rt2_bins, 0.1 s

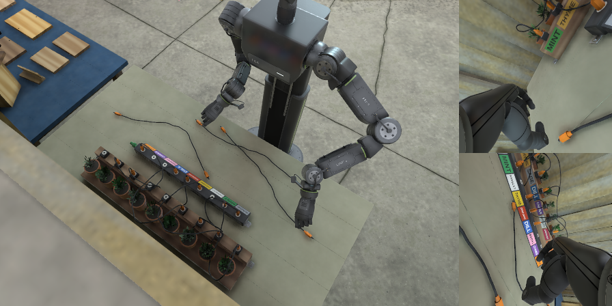R 336 -162 104, 16 -50 -85, 99 12 12, 18, tips 14 18 90, 14 61 92, 5 36 62, -8 33 55, -18 33 50. L 492 427 97, 12 40 -91, -99 -6 -16, 15, tips 14 -20 91, 14 -59 91, 5 -36 62, -8 -34 55, -18 -33 50. Base. Camera 977 430 1314, -40 -29 -87, -59 81 0

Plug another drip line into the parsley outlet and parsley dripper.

0 118 135 120 121 131 134 197 128 128 128 128 128 128 128 128 128 128 128 128 128 128 128 127 134 120 140 134 124 207 128 128 128 128 128 128 128 128 128 128 128 128 128 128 128 128 128 128
